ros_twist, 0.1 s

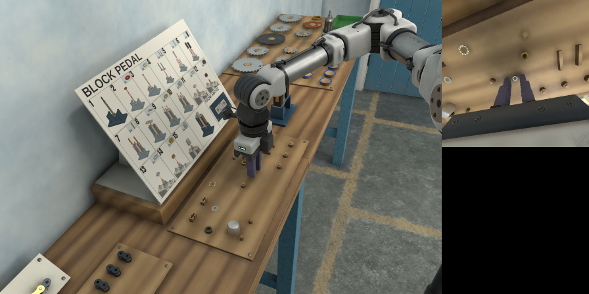R 632 -28 22, 0 -1 -100, -7 -100 1, 19. Camera 354 624 643, 39 -69 -61, -89 -45 -7

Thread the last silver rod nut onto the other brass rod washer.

twist: {linear: {x: 0.000, y: 0.001, z: -0.022}, angular: {x: 0.00, y: 0.00, z: 0.00}}
gripper: {position: 0.019}
